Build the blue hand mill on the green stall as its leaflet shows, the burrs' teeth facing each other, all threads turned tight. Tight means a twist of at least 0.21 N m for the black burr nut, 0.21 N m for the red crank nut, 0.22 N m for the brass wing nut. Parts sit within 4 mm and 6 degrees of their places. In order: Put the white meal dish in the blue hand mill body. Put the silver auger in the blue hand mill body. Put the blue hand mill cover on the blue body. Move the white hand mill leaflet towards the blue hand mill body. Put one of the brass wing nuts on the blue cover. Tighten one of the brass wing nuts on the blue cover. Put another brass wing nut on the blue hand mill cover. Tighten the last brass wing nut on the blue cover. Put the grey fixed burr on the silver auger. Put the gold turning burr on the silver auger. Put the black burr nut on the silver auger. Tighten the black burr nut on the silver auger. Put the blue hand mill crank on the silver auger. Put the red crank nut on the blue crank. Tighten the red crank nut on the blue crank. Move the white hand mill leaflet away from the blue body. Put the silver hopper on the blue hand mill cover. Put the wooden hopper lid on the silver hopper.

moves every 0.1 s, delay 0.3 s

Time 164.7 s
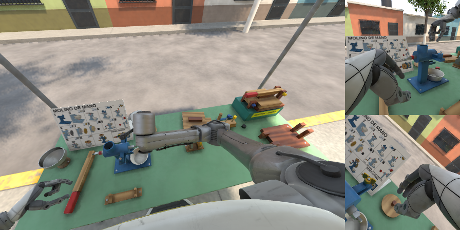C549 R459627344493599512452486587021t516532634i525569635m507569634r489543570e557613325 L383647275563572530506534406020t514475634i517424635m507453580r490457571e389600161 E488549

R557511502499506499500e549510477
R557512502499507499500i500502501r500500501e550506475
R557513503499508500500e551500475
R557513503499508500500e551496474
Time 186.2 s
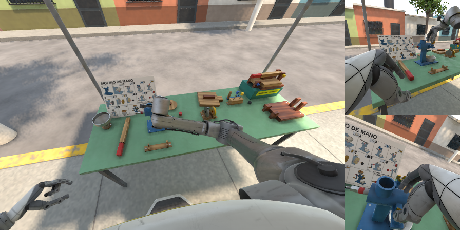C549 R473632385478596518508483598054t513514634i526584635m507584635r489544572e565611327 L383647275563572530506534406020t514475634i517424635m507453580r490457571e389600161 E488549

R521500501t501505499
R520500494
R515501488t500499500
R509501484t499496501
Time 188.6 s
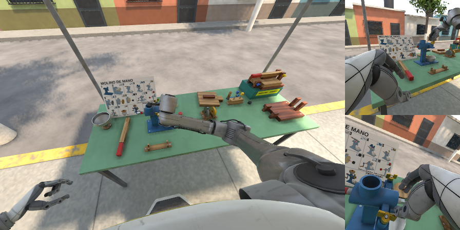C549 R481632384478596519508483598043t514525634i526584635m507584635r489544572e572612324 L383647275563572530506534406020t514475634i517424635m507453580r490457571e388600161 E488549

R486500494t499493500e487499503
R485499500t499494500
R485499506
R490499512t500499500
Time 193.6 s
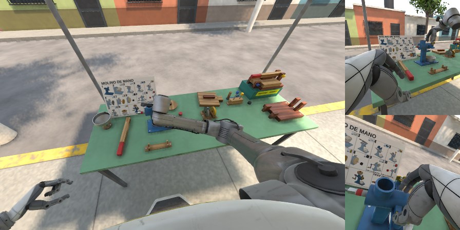C548 R473633386478596518508484598056t512512634i526584635m507584635r489544572e565612327 L383647276563572530506535406020t514475634i517424635m507453580r490457571e389600163 E488549

R501477497t505527492e498491508
R502479499t502512496e498491508
R502487498t496480506
Rt495473507
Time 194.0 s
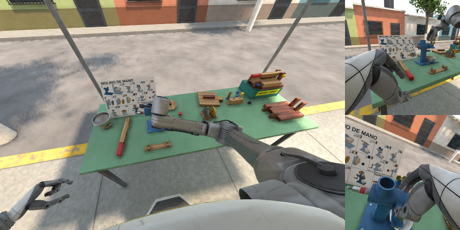C549 R473628382478596519508483598027t517541629i526584635m507584635r489544572e564611327 L383647275563572530506534406020t514475634i517424635m507453580r490457571e389600162 E488549

R501498499t496477505
hold
hold
Rt499495501i499504501m499495498
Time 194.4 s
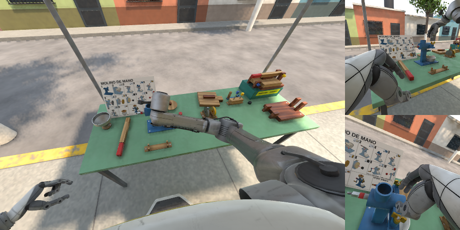C549 R473624382478596519508483598042t515525633i526584635m507584635r489544572e564610328 L383647275563572530506534406020t514475634i517424635m507453580r490457571e389600161 E488549

Rt498488502i497513502m498478486
Rt497480501i495522501m498470470
Rt496478499i493519499m500471455
Rt497483497i493514497m500486462
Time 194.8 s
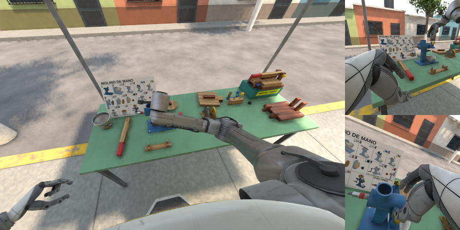C549 R473624382478596519508483598053t512514635i525590637m506575631r489544572e564610328 L383647275563572530506534406020t514475634i517424635m507453580r490457571e389600161 E488549

Ri498507498m501494481
Ri498504499m501499496
Rm501500496
R503498499t500504501i498498501 L502499501
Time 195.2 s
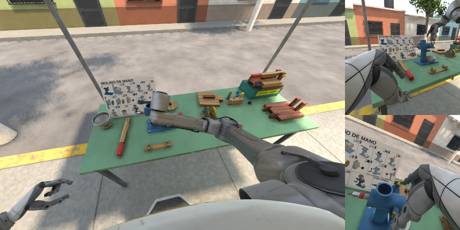C549 R473624382478596519508483598070t509492634i517609635m506548585r489544572e564610328 L383647275563572530506534406020t514475634i517424635m507453580r490457571e389600161 E488549

R512496499500497501500t501506501i499496501 L509500507
R524495500500494501500t500507501i500496501r500500499 L517501515
R539497505499493501500t500514502i500487503m500500497r500500497 L527501525
R549499510499492501500t500500499i500499500m500499500r499500500e552491492 L533501533
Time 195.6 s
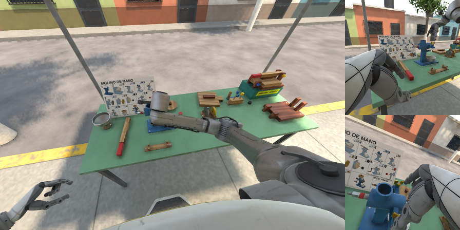C549 R475623382477596518507483598069t509493634i516609635m507547580r489544572e566610328 L385648276563572530506534406020t514475634i517424635m507453580r490457571e389600162 E488549

R553502516499492501500t500504501i500496501m500499500r499500500e556487491 L535501538
R552504519499494501500t499494499i500506498m500500502r500500502e552486489 L535501540
R551507521499495501500i500503499 L535502540
R550507522499495501500 L535502539
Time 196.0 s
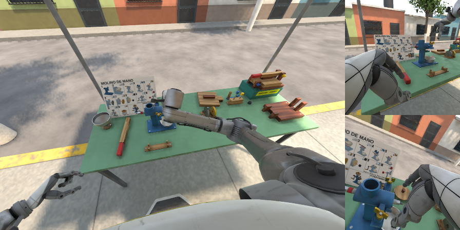C549 R492623386475596515496484599059t510499634i516603637m507547580r489543571e586607324 L396649289563572530505534406020t514475634i517424635m507453580r490457571e385604168 E488549

R551510523500496501500 L537502538e509532532
R551511524500497501500 L539503537e520539533
R550512524500497501500 L541505535e529541533
R548513523500497501500 L542506533e534540533
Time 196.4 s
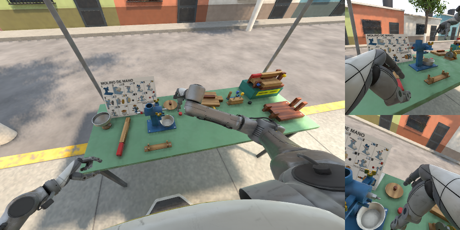C549 R513627395473596511489485598064t510496634i516606636m507547581r489544572e605601318 L411650306563572530505534406020t514475634i517424635m507453580r490457571e383613181 E488549

R547515523500497501500 L543507531e538537533
R547517523500498500500 L543508529e541534532
R547517524500499500500 L542508526
R546518523500499500500 L540508523
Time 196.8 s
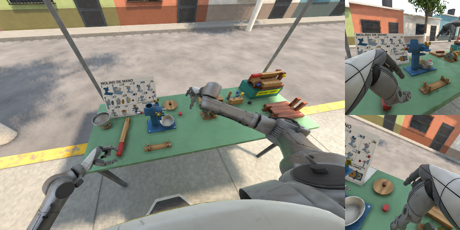C549 R533633406471595509484486598064t510496634i516606636m507547581r489544572e615594313 L428653321563572530505534406020t514475634i517424635m507453580r490457571e396629195 E488549

R545520522500499500500 L531506517
R544522521501499500500 L521504511
R542522519501499500500 L510502505
R538522517
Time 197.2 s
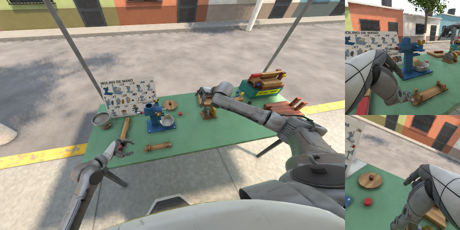C549 R553642416471595508482486597064t510496634i516606636m507547581r489544572e620589312 L444656331563572530505534406020t514475634i517424635m507453580r490457571e411639205 E488549

R530517513e496492509
R520512508
R510505503
R503501500
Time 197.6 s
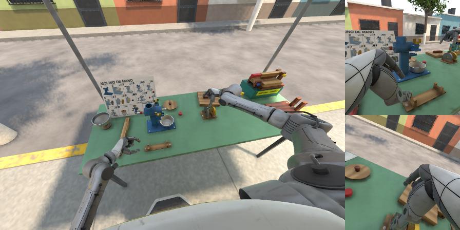C549 R567650423470595508481486597064t510496634i516606636m507547581r489544572e619586315 L447657332563572530505534406020t514475634i517424635m507453580r490457571e413640207 E488549

R500499499
L500499499
hold
hold
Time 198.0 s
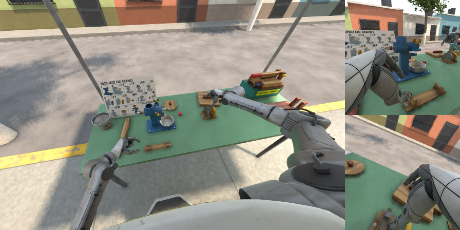C549 R572653425470595508481486597064t510496634i516606636m507547581r489544572e619585315 L447657332563572530506534406020t514475634i517424635m507453580r490457571e413640206 E488549

R498498498
R497498498
hold
hold
hold
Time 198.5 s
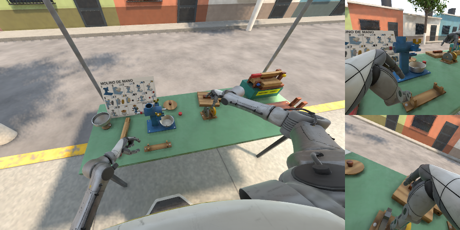C549 R571653425471595508481486597064t510496634i516606636m507547581r489544572e619585315 L447657332563572530506534406020t514475634i517424635m507453580r490457571e414640206 E488549

R494498505506499501500
R489497512512499503500
R487498515516500504500
R488501514517500504500
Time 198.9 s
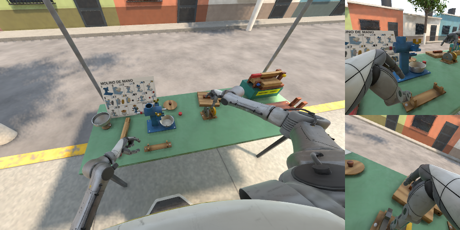C549 R570653426470595511481483597064t510496634i516606636m507547581r489544572e619586315 L447657332563572530506534406020t514475634i517424635m507453580r490457571e414640207 E488549

R491509507515500503500
R495514499511500502500
R499511491503500500500
R502505486496500499500
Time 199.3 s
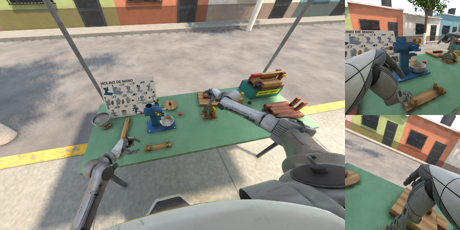C549 R566654432465589531481461590064t510496634i516606636m507547581r489544572e613598312 L447657332563572530506534406020t514475634i517424635m507453580r490457571e414640206 E488549

R503502484492500499500
R502505484491500498500
R502508485491500498500t499495499
R502510486492500498500t499494498
